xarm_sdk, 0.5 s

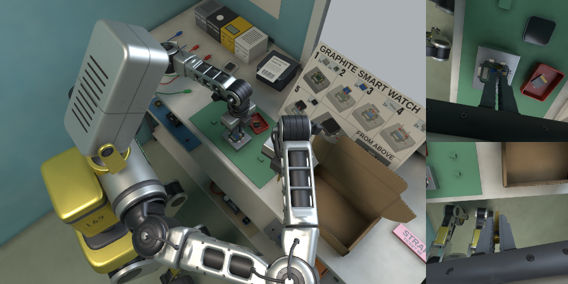R 398 -222 230, 1 0 -100, 31 -95 0, 8. L 433 32 62, 0 0 -100, 98 17 0, 6. Base. Camera 90 -458 1017, 22 45 -86, 85 -52 -5
right.set_servo_cartesian([397.9, -222.0, 230.1, -180.0, -0.6, 18.2])
right.set_gripper_position(65)
left.set_servo_cartesian([432.6, 32.2, 61.9, -179.8, -0.1, 100.0])
left.set_gripper_position(48)
base.move(0.0, 0.0, 0.0)

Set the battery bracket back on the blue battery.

right.set_servo_cartesian([397.9, -221.8, 230.1, -180.0, -0.6, 18.2])
right.set_gripper_position(0)
left.set_servo_cartesian([432.3, 32.4, 57.9, -179.8, 0.0, 99.4])
left.set_gripper_position(30)
base.move(0.0, -0.1, 0.0)
